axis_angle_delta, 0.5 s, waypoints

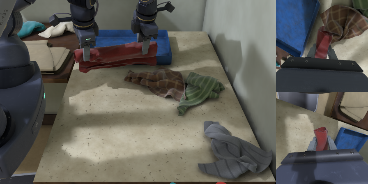R 316 172 143, -7 24 -97, -26 93 25, 35. L 518 201 142, -6 24 -97, 25 -94 -25, 37. Base. Camera 398 -712 611, 9 80 -59, 99 -11 0

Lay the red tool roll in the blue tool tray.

right position: 2.9 16.1 -5.3; rotation: 0.00 -0.02 -1.00 19.7; gripper: 3.1
left position: 2.4 9.1 -5.3; rotation: 0.00 0.03 -1.00 19.2; gripper: 3.3
